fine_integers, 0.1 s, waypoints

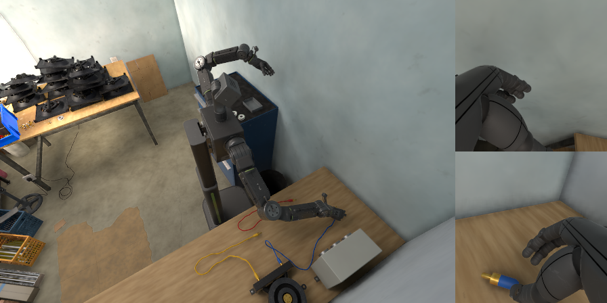R 527 -536 66, 40 31 -86, 70 -71 7, 33, tips 13 16 105, 20 62 105, 5 62 106, -8 34 56, -18 33 50. L 443 226 560, 20 -82 -54, -83 -43 35, 81, tips 13 10 103, 18 -89 104, 3 -89 105, -11 -90 102, -24 -88 86. Base. Camera -153 -851 1296, 16 62 -77, 94 -34 -8
52714,-53583,6618,-26750,-11356,-7703,3269,1290,1650,10474,2023,6187,10535,505,6170,10566,-810,3363,5561,-1791,3281,5008,44316,22554,55976,20241,-9758,7831,8060,1265,1029,10332,1775,-8898,10428,333,-8947,10526,-1057,-9014,10208,-2363,-8787,8575,0,0,0

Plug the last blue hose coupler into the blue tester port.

54334,-52811,4366,-27355,-12346,-5770,2562,1285,2218,10324,1927,5948,10485,504,5825,10458,-811,3364,5467,-1753,3312,4913,44396,22552,55946,20235,-9760,7839,8060,1265,1029,10332,1776,-8898,10428,333,-8947,10526,-1057,-9014,10208,-2363,-8787,8575,-71,13,2
